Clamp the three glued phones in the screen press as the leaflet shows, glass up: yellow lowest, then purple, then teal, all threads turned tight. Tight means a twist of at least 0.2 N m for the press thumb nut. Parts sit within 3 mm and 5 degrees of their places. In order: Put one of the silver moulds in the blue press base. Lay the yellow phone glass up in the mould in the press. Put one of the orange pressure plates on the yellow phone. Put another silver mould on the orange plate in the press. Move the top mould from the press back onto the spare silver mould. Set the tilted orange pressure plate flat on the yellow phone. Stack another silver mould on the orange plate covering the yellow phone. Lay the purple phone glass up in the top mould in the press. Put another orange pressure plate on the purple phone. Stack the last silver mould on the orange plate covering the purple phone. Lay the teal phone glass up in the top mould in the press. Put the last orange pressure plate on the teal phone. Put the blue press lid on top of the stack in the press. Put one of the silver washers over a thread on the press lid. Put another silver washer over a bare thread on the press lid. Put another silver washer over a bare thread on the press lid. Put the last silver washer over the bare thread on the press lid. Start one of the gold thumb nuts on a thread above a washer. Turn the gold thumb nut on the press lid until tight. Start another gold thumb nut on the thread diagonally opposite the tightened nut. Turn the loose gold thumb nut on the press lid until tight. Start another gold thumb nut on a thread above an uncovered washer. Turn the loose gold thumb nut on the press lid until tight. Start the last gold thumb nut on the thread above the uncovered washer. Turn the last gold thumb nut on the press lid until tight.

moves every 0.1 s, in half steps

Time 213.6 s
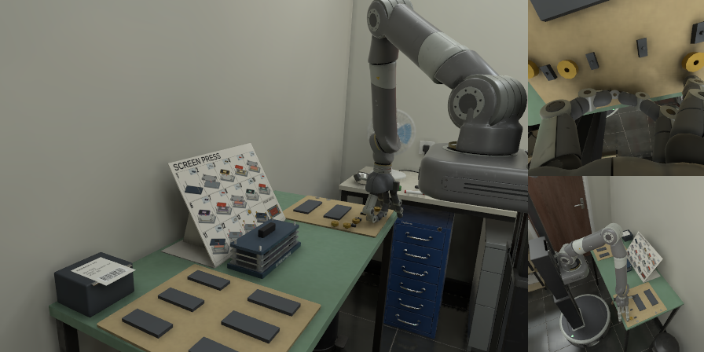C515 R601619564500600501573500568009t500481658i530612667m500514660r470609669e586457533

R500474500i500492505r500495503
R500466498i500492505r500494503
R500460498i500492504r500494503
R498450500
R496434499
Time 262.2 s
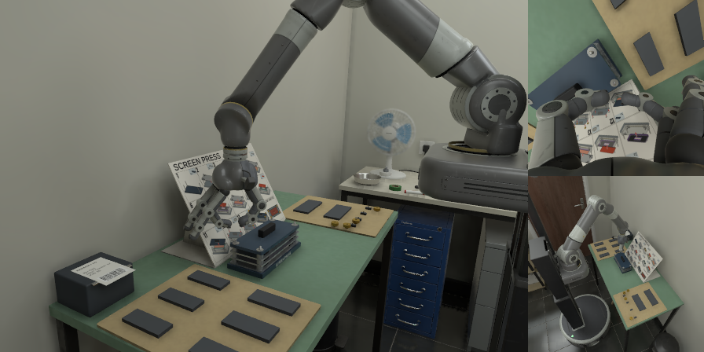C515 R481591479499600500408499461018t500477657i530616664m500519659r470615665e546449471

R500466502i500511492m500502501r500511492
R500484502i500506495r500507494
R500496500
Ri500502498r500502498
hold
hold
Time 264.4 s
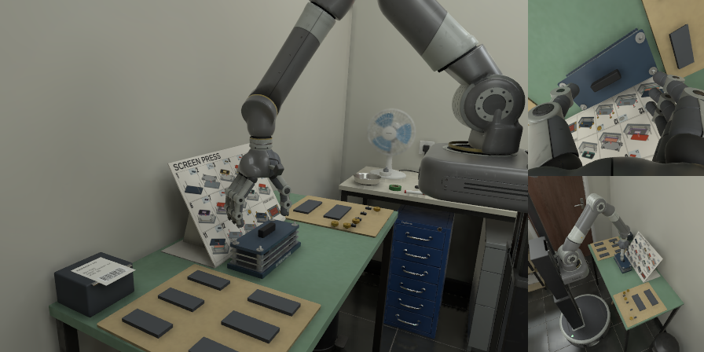C515 R499588496500600500410500456121t500424676i530569678m500568678r470569678e557440481

R577502572500490500500t500507500i500487500m500487500r500488500
R577502572500490500500t500508500i500488500m500488500r500488500
R577502572502490498500t500509499i500488500m500488500r500488500
R577502572502490498500t500510499i500488500m500488500r500488500
R577502570500490500500t500510500i500488500m500488500r500488500e537490535
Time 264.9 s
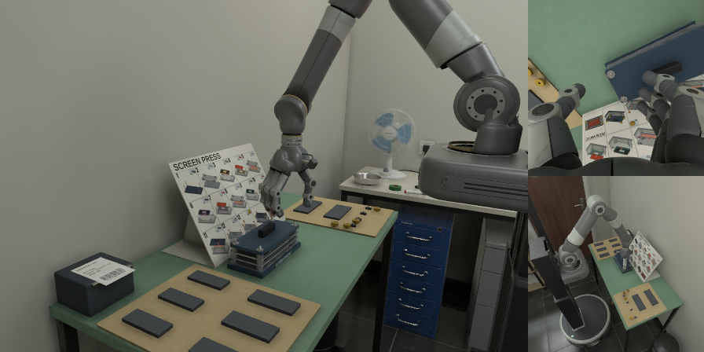C515 R521589516500600500415500447092t500435676i530550678m500550678r470551678e568436493

R579502571500490500500t500511500i500488500m500488500r500488500
R577500572500490498500t500511500i500488500m500488500r500488500
R577502572500492498500t500511500i500488500m500488500r500488500
R577506572500492500500t500512500i500488500m500488500r500488500
R577512570502492500500t500512500i500494500m500495500r500489500
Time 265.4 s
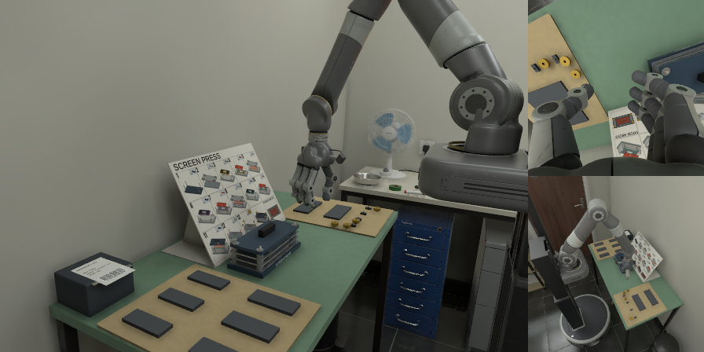C515 R543590536500600500420500439059t500450676i530532678m500532678r470533678e580435505

R577518570502494500500t500512500i500495500m500495500r500495500
R570532565500494498500t500512500i500496500m500496500r500497500
R561548558t500512500
R545554542502498500500t500504500i500499500m500499500
R523550521t500506498i500496499m500496499r500496499
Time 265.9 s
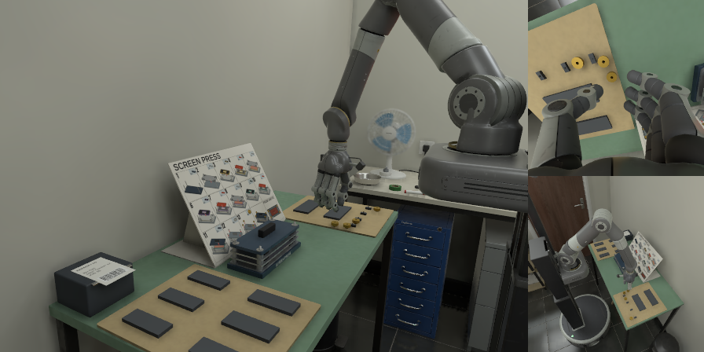C515 R561600552500600500423500436037t500466676i530526678m500526678r470527678e587442519

R507534505t500504500i500499500m500499500r500499500
R500514500t500505500
Ri500501500m500501500
Rt500505498i500498499m500498499r500497499
Rt500501500i500501500m500501500r500501500
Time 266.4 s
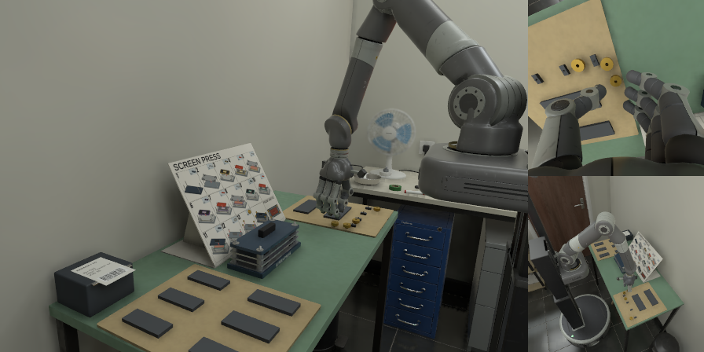C515 R562605553500600500423500436029t500472675i530525677m500525677r470524678e586445522

R500500500
hold
hold
R500514500500492500500
R500528498498484500500
R500530498498484500500
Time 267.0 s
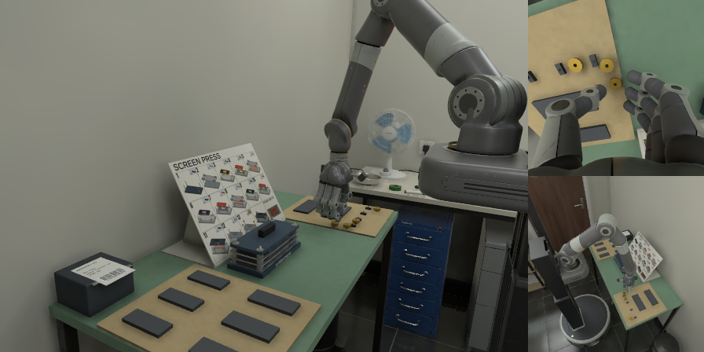C515 R561609553500600500429500430031t500471676i530526678m500526678r470526678e585447524

R502526500500486500500
R502522500
R500520500
R500516500
R500512500
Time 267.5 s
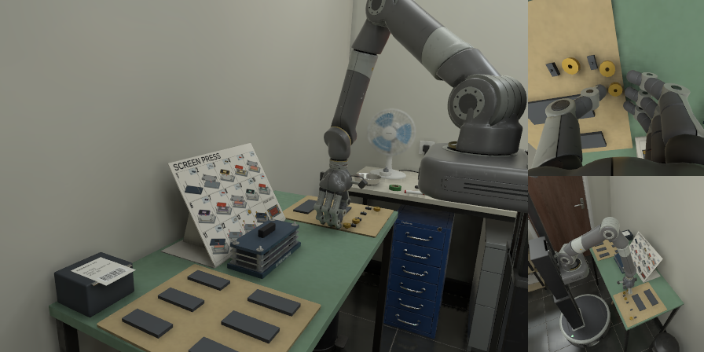C515 R562614553500600500432500427031t500471676i530526678m500526678r470526678e583452527

R500508500
R500504500
R500502500
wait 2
R500500500500498500500t500504500i500496500m500496500r500495500
hold
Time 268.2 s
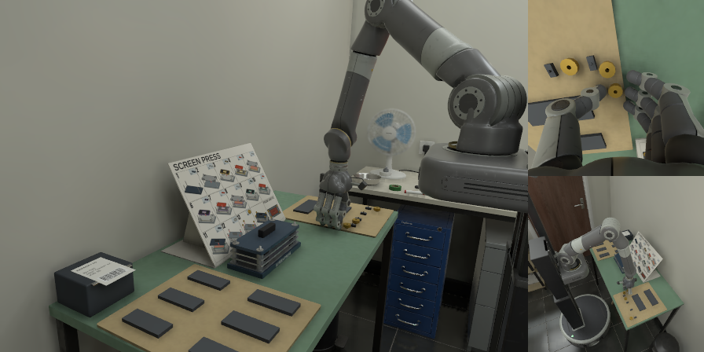C515 R562615553500600500432500427031t500471676i530526678m500526678r470526678e583453528

Rt500504500i500496500m500496500r500501500
Rt500504500i500496500m500496500r500501499
Rt500504500i500496500m500496500
Rt500501500i500501500m500501500r500499500
Rt500507497i500498499m500497498r500495499
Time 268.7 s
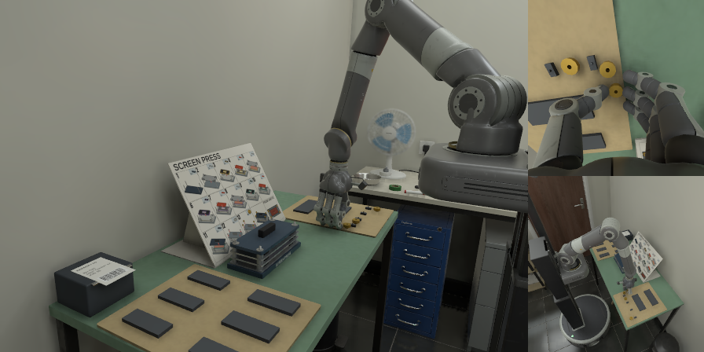C515 R562615553500600500433500426022t500476676i530520678m500521678r470525678e583453528

Rt500515494i500494498m500492497r500491498
Rt500519492i500491497m500489496r500489497
Rt500516494m500488496
Ri500495498m500483495r500495499
R500496500t500511496m500480494
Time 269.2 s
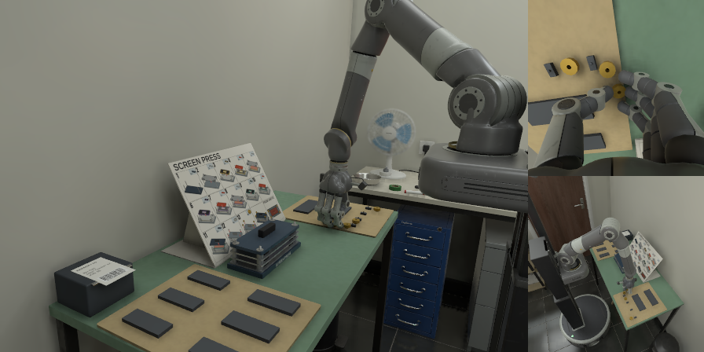C515 R562615553500600500433500426018t500484673i530512675m500525679r470514675e583453528

R500490500t500509497i500498500m500480494
R500484500t500508498i500500501
R500474500t500508498m500482495r500500501
R500464500t500508498m500485496r500501501
R497448496t500507498i500501501m500487496
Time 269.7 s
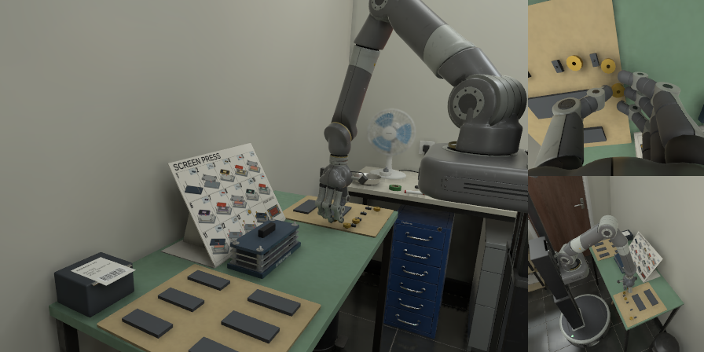C515 R562609553500600500432500426019t500482675i530511675m500524679r470513676e585448525

R493430493t500505498i500502501m500488496r500502501
R474422486500492500500t500503499i500503501m500489497r500503501
R450428473498478500500t500502500i500503501r500504501
R427446460498460500500t500501500i500503501m500490497
R414468454498444500500
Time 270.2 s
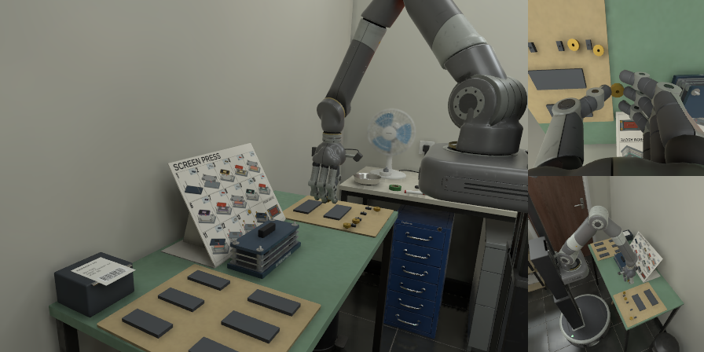C515 R551591547500600500446500416020t500480676i530514677m500523679r470517677e589436513

R408486451498434500500e468504489
R406496449496428501500t500503499m500491497r500501500e461514496
R405500447496428501500e464520503
R406500449498430500500
R408500451498436500500t500505498m500491497r500499500
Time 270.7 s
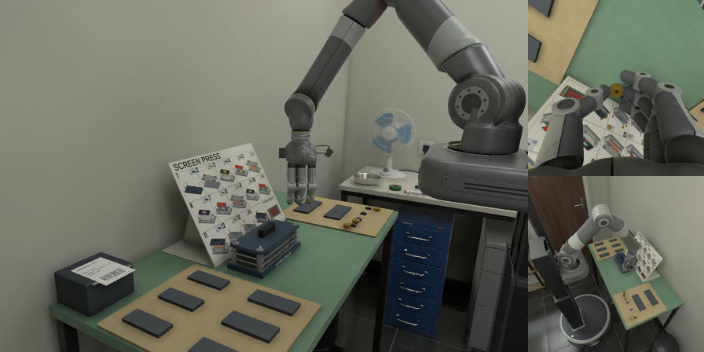C515 R525589532501600498511497401020t500478676i530515677m500522679r470518677e579440512

R410502451498444500500t500506498
R423504459498460502500i500499500
R445508470500478502500m500490497
R469508482500490502500
R489504494
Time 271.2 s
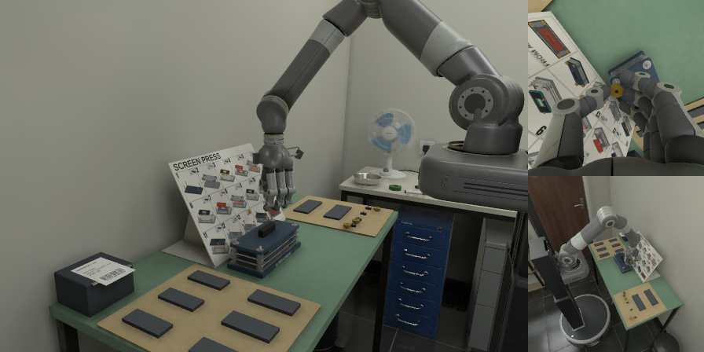C515 R507590523502600497543497410020t500479676i530514677m500521678r470517677e570446512

Rt500505498m500491497
hold
Ri500501500
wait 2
Rt500506498
Ri500499500m500490497
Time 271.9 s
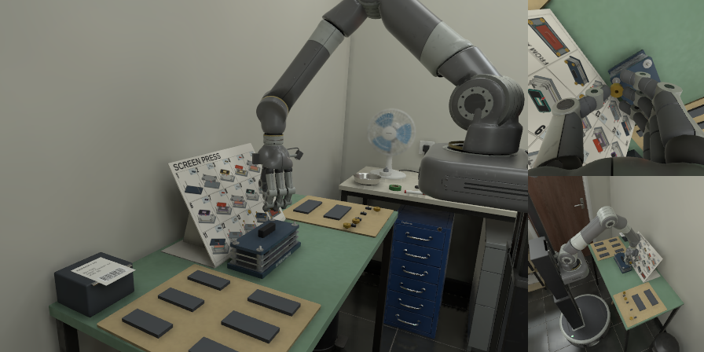C515 R507590522501600497543497410020t500479676i530515677m500521678r470517677e570446512

R500500500500500498500
hold
hold
R500506498
R500514498
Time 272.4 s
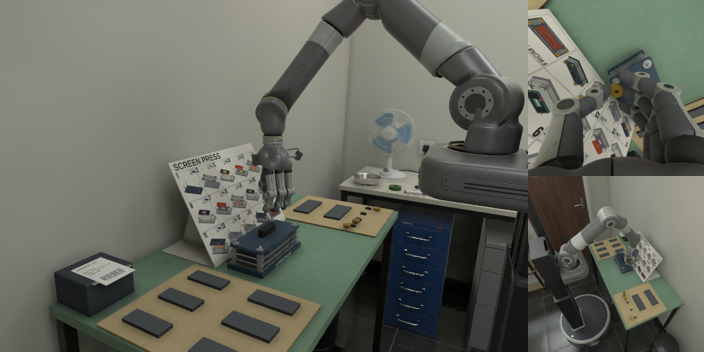C515 R507591522502600497543496410020t500479676i530514677m500521678r470517677e569447512

R500520500
R500520500
R500518500
R500514500
R500510500
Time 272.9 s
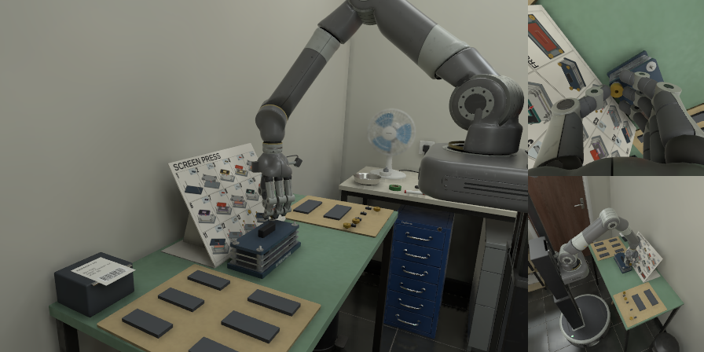C515 R507597522502600497543496410020t500479676i530514677m500521678r470517677e567450514

R500506500
R500504500
R500504500502504500500
R502502500502532500500
R502500500500564500500
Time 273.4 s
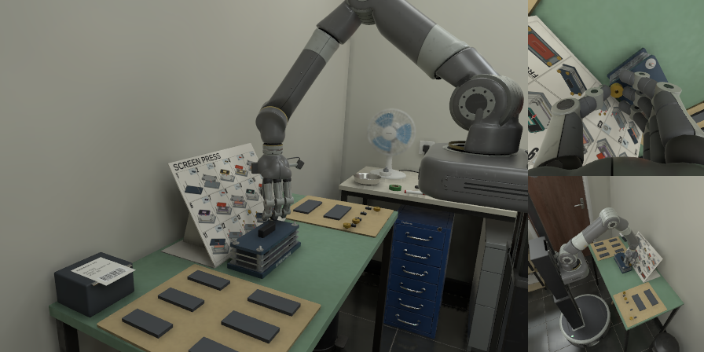C515 R507597522502600497526497404019t500479676i530514677m500521678r470517677e565450513

R502500502500590500500
R502500502500604500500
R502500500500608500500
R502500500500608500500
R502500500500608500500
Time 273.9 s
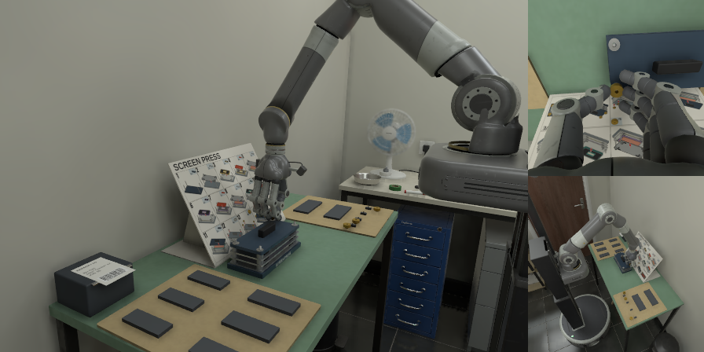C515 R507598522498600497432497426020t500479676i530514677m500521679r470517677e562447505

R502500500500610500500
R502500500500610500500e477494453
R504500497500608500500
R502500498500608500500
R502500498500608500500
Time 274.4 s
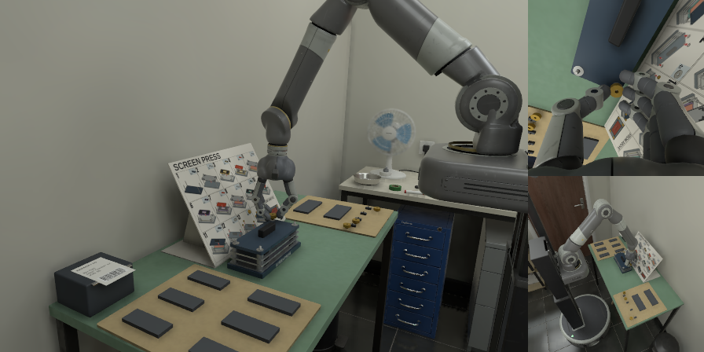C515 R508598522496600500403496524020t500479676i530514677m500521679r470517677e556446493

R502502498500608500500
R502502498500608500500
R502500498500608498500
R500500498500608498500
R500502498502608500500t500505499i500501500m500491497
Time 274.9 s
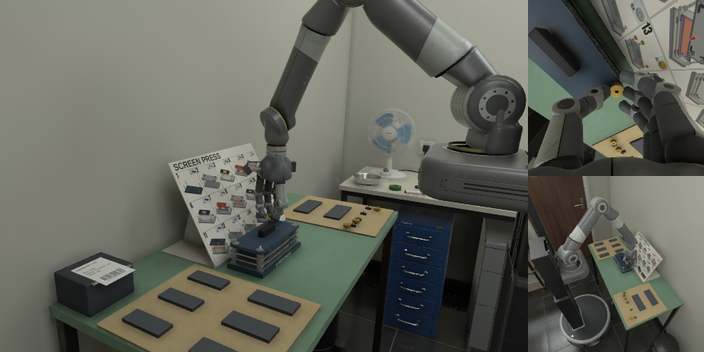C515 R508598522498600503473497596019t500479676i530514677m500521679r470517677e549448478

R500500498502608500500
R500500498500610500500
R498502498500610500500e467532440
R498502498500608500500t500504498m500492497r500501500
R498502500500608500500
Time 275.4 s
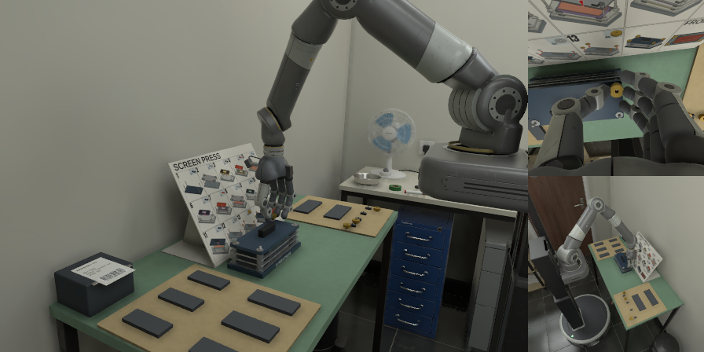C515 R507598521502600503571497570020t500479676i530515677m500522678r470517677e540455463

R498502500500608498500t500504499m500492498
R498500500500608498500t500505498m500491497
R500500500502608500500t500507498i500499500m500490497r500499500
R500502502502608500500
R500502502500610500500
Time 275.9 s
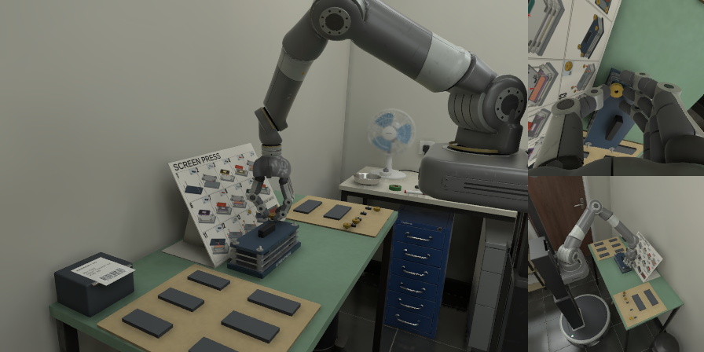C515 R507598522504600500596496472019t500479676i530514677m500521678r470517677e534466451

R500500502500610500500
R500500502500608500500
R500502502500606500500t500506498
R500500502500594500500m500491497
R502500502500576500500
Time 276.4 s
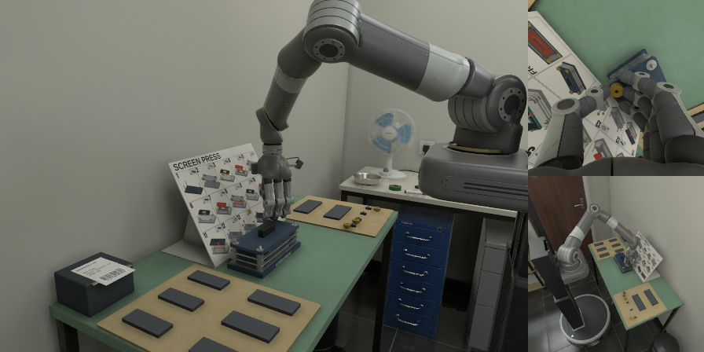C515 R507598522502600497530497405019t500479676i530514677m500521678r470517677e530478443

R500500500500544500500t500505498i500501500
R500500500
hold
R500500500500500500500
Rt500506498i500499500m500490497
Rt500507498
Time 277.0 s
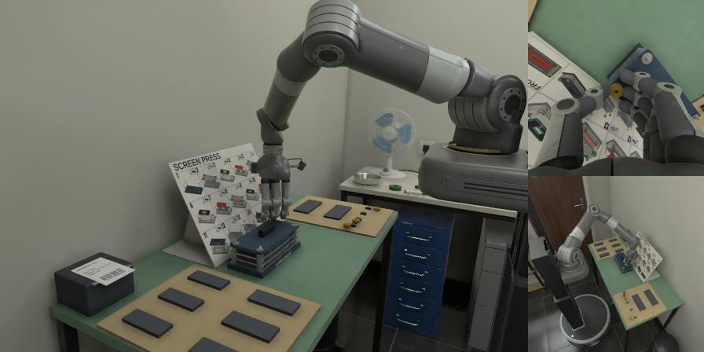C515 R507598522502600497518497402020t500478676i530515677m500521678r470517677e529480442

R500500500500496500500t500505499m500492498
R502498498502482502500t500502499i500501500m500497499
R504496497507462503500t500499500m500501500r500501500
R504498497505430503500t500498500i500503500m500502500r500503500
R502498498502404502500t500497500i500504500m500503500r500504500
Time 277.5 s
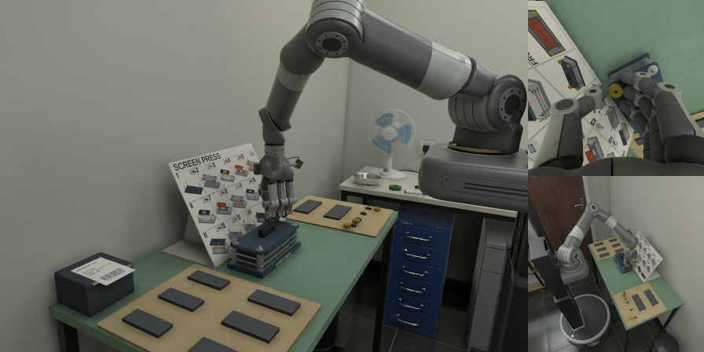C515 R508597522500600500556500417024t500475676i530516677m500523679r470518677e531475442

R500498500500394500500t500497499i500505500m500504500r500504500
R500498500500392500500
R500500500500394500500i500504500r500502500
R500500500500394500500t500499500i500504501m500500499r500502501
R500498502500394500500i500504501r500503501e518466538
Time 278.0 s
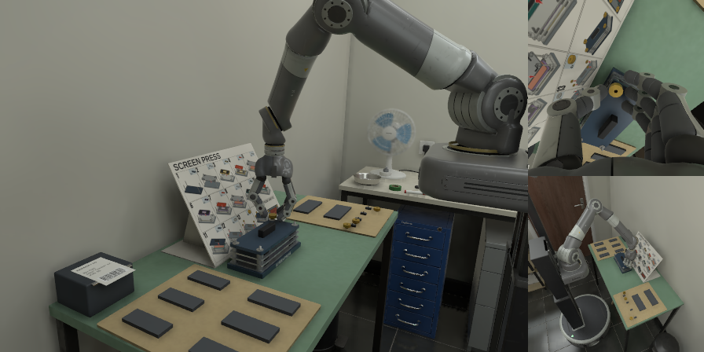C515 R507597522500600500600500507029t500473676i530522677m500526678r470522677e536463453

R500498500500394500500
R502500500500394500500
R500498500500394500500i500501500
R500500500500394500500
R500500500500394500500
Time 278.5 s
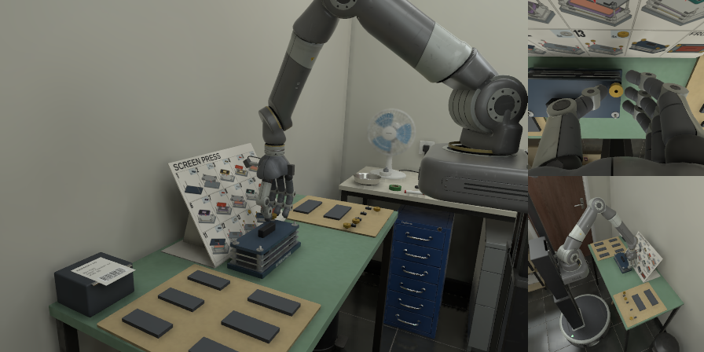C515 R507597522500600501545500589029t500473676i530524678m500525678r470524678e541454465

R500500500500394500500
R500498502500394500500
R500498502498394498500
R500500500498394498500
R500500500500394500500
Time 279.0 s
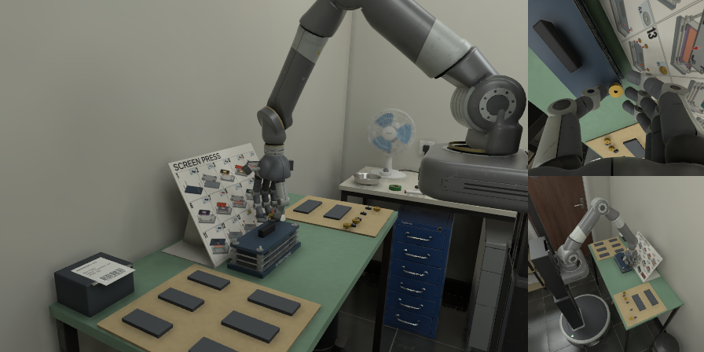C515 R507597522500600500446500584029t500473676i530525678m500525678r470524678e547449478

R502500500500394500500
R502500500500394500500
R500498500498394500500
R500498500498394500500
R500500500500394500500e517498534
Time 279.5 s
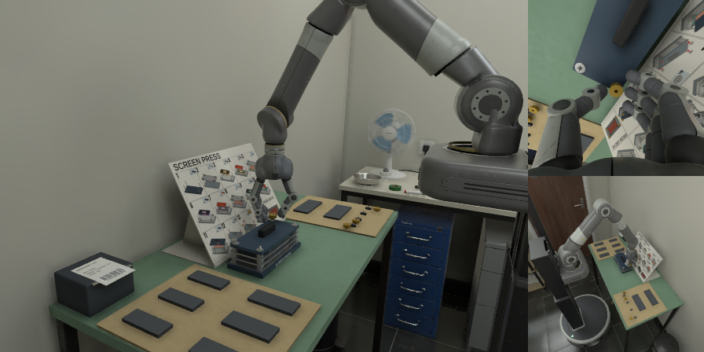C515 R507597522500600500400500495029t500473676i530525678m500525678r470524678e554447490

R500502500500394500500
R500502500500396500500
R500500502500396500500
R500500500500394500500
R500502500500394500500
